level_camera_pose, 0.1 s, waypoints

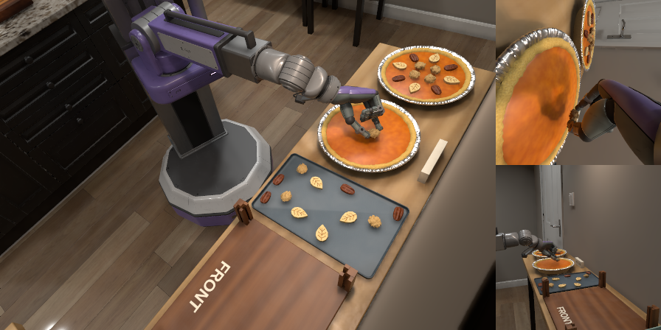R 195 636 533, 38 65 -66, 87 0 50, 6, tips 16 31 122, 15 68 123, 6 35 82, -8 30 74, -18 32 66. Base. Camera 1543, -14 80 58, 99 17 0
R549659383538565434587500550006t500500500i500500500m500500500r500500500l500500500 B500500500

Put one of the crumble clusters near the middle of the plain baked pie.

R549664383538564433587500549000t499504499i501496500r500500499l501500500
